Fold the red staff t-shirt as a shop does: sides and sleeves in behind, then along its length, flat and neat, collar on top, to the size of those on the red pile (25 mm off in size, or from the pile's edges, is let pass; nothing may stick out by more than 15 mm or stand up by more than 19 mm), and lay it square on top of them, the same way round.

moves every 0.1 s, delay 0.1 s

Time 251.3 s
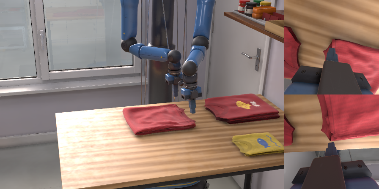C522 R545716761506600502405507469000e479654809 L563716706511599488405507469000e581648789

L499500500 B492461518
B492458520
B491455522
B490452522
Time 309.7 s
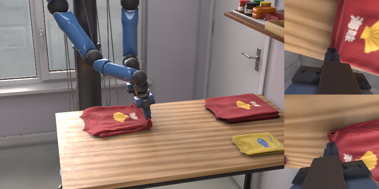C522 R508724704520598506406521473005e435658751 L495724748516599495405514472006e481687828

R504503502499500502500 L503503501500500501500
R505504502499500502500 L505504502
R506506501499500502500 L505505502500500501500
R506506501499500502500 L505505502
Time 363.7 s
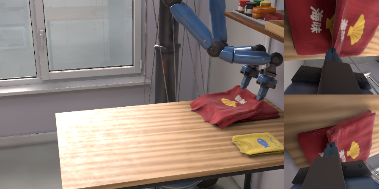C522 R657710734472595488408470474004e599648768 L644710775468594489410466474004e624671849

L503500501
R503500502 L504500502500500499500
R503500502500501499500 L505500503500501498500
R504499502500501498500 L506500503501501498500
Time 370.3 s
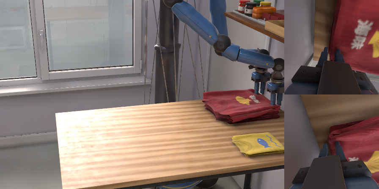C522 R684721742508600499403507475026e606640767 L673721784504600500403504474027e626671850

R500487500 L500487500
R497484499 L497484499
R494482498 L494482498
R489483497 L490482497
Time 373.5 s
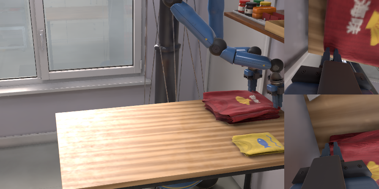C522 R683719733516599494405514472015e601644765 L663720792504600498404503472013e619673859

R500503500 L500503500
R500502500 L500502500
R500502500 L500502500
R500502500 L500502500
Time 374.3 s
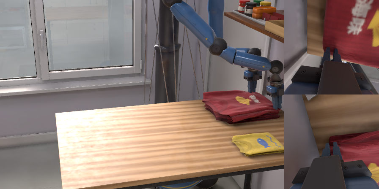C522 R683721733516599494405514472013e602644765 L663722792504600498404503472014e618673860

hold
R500501500 L500501500
R500502500 L500503500
R501503500 L500503500
L500503500
R501502500
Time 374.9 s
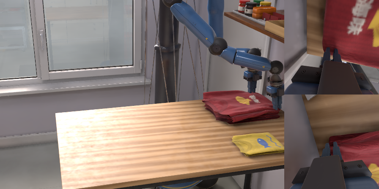C522 R683722733516599494405513472013e602643764 L663722792504600498404503472014e618673860

hold
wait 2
R500501500
R500500500 L500501500
R501500500
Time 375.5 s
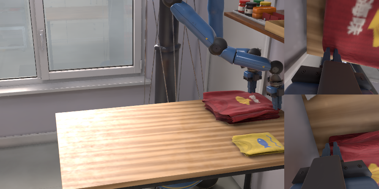C522 R683722733516599494405513472013e602644764 L663722792504600498404503472014e618673860

hold
hold
hold
R500498500500500499500 L501498500
R500496500 L501495500
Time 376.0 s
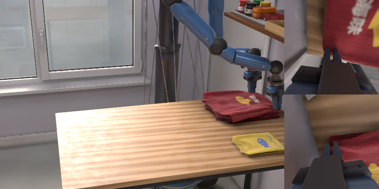C522 R683721733516599494405514472013e602644764 L663722792504600498404503472014e618673860

R500493500 L501493500
R500490500 L501490500
R500487500 L500487500
R500485500 L499485500
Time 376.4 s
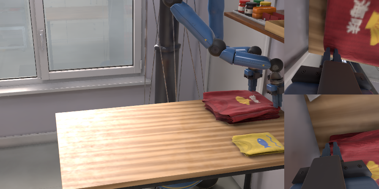C522 R683718733516598494405514472013e600646765 L664718792504600498404503472014e619673859

R497486498500500501500 L497486499499500500500
R493488496500499502503 L494488499498500500506
R485489490501498502500 L486490498498500500500
R477490484501498502504 L478491496498500500511
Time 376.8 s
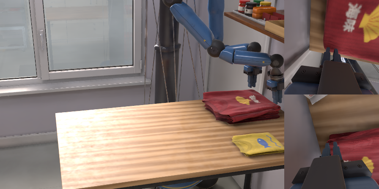C522 R682713732515599494405513471013e599647765 L662713791504600496404503472014e619673859

R469491480501498503500 L472491494498500500500
R464492477501498503500 L468492494498500500505
R464494476500499503500 L467494493497500500500
R465496477500499503504 L467496493497500500505
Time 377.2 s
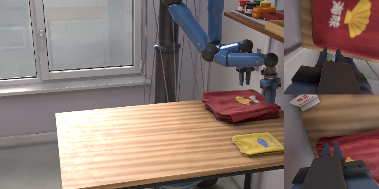C522 R667708722511599496406510468017e591652762 L649709789505600493404502472030e616673863

R468498479501498503500 L468498493
R471500481501498503500 L470500493499500501505
R472501481501498503500 L469500492499500501500
R472501480501498503504 L468500492499500501505
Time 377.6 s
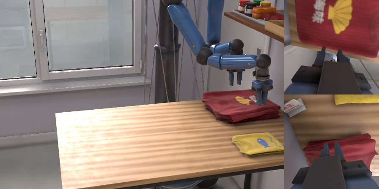C522 R653708714507600498406506466021e583656760 L635708786504599490404502472040e614673866

R471501480501499503500 L468500492
R472502482500499503500 L469501492499500501500
R474503484500498503500 L470501492
R476503485501498503500 L473501493
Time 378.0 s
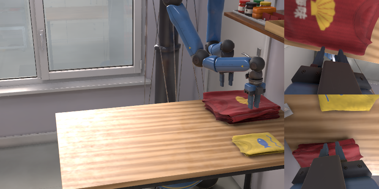C522 R640708705503600499407503464025e578658757 L621709782504599489404501471045e614673865

R479503488 L477501494
R482505490 L480501494
R485507492500500501500 L484502495
R487507494 L487503497
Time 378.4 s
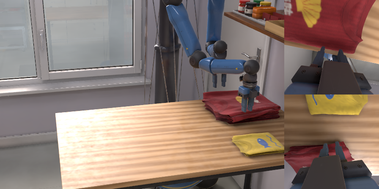C522 R631710700501600500407501462025e574660756 L611709780504599489404500472045e614673863

R491507496 L490503498500500501500
R494506498 L493502498
R496505499 L496502499
R498503499 L498501499501500500500
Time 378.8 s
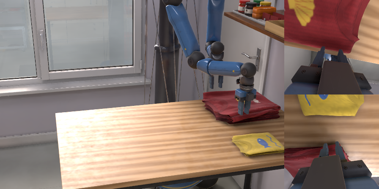C522 R628713699500600500407501462025e572660755 L607710779503599489404500471045e613673862

hold
hold
hold
L500502501501501501500
L499505501
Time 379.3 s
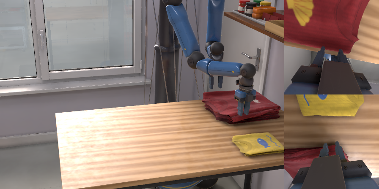C522 R627714698500600500407501462025e572661756 L606711778503599490404500471045e613673861

L499507500502500501500
L500509500503500501500
L500510500504500501500
L500511501503500501500
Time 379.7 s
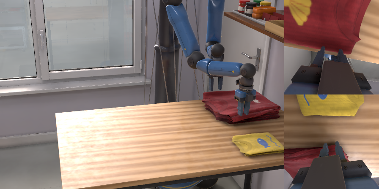C522 R627714698500600500407500462025e572661756 L606714779502600493404500472045e613673860

L500510500502500501500
L500510500502500501500
L500508500
L500507500
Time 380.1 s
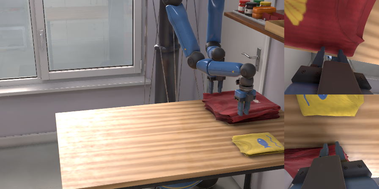C522 R627714698500600500407500462025e572661756 L606719779500600498404499472045e613673859

L500507500
L500506501
L500504501
L500503500
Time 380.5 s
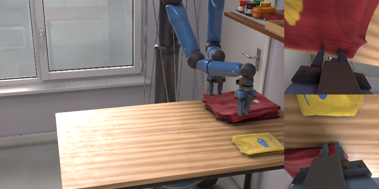C522 R627714698500600500407501462025e572661756 L606722779500600498404499472045e613673859

hold
L500502500
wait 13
L500502500
L500503500
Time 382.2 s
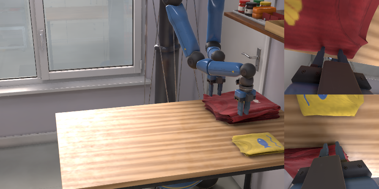C522 R627714698500600500407501462025e572661756 L606722779500600498404499472045e613673859

L500504500
L500504500
L500504500501500500500
hold
hold
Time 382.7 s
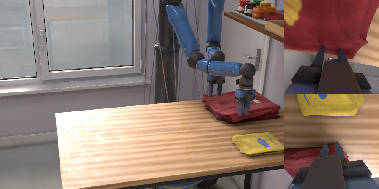C522 R627714699500600500407501462025e572661756 L606723779500600498404499472045e613673859

hold
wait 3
L500501500500500500500
L500496500
L500490500499500499500
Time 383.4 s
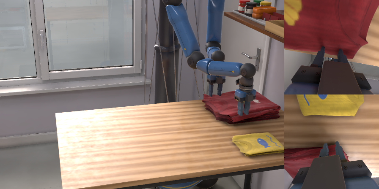C522 R627714698500600500407500462025e572661756 L606722779500600498404500472045e613673859

L500484500498499499500
L501483501498499499500
L503485501498500499500
L510487503498500499500
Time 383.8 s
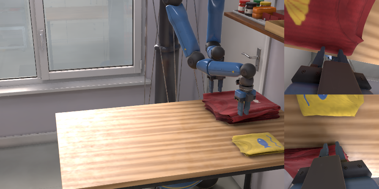C522 R627714698500600500407501462025e572661755 L607716779502600495404500471045e613673860

L518489505497500500500
L523492506497500500500
L524495506498500499500
L523497507
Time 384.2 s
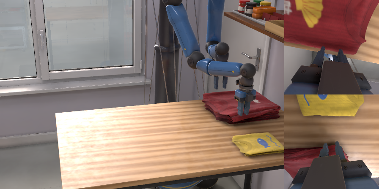C522 R627714698500600500407501462025e572661755 L615711781502600491404499472045e614673863

L522499507
R499500500 L521501506
L520502505
L519503505501500500500
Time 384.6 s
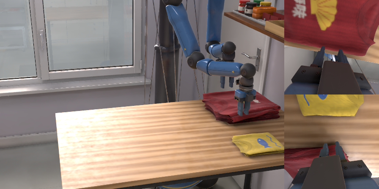C522 R627714698500600500407501462025e572661756 L624711783502600491404500472045e614673866

L517504506
L513504504
L508502503
L503501501
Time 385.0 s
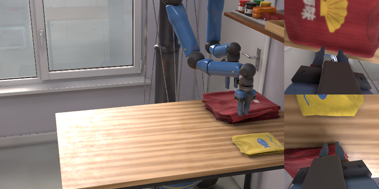C522 R627714698500600500407500462025e571661756 L631713785502600491404500472045e614673866

hold
hold
hold
L499503500503500501500
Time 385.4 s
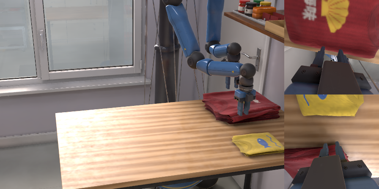C522 R627714698500600500407501462025e571661756 L632713785502600492404500472045e614673866

L498507499505500501500
L498509499504500501500
L500509499
L500510500
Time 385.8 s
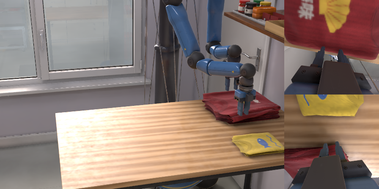C522 R627714698500600500407500462025e571661756 L631716785501600497404500472045e615673864

L500510501
L500510501
L500508500
L500506500
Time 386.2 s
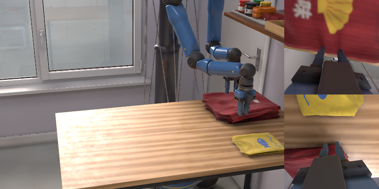C522 R627714698500600500407500462025e571661756 L631721785501600497404500472045e614673864

L500505500
L500504500
hold
hold
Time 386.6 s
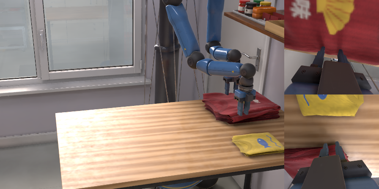C522 R627714698500600500407501462025e571661756 L631722785501600497404500472045e614673865

L500502500
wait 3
L500501500
L500498500499500500500
L500493500
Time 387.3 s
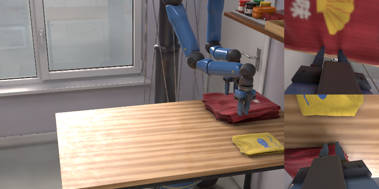C522 R627714698500600500407501462025e571661756 L631722785501600497404500472045e614673865

L500487500499500499500
L502482501499500499490
L507483502500500500490
L514486503500500500484
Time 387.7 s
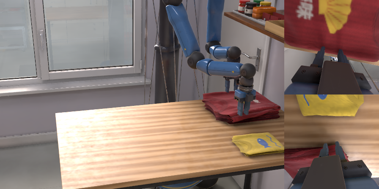C522 R627714698500600500407500462025e571661756 L631718785502600495404500472045e614673865

L524490506
L531495508
L530500508
L525504507501500500500
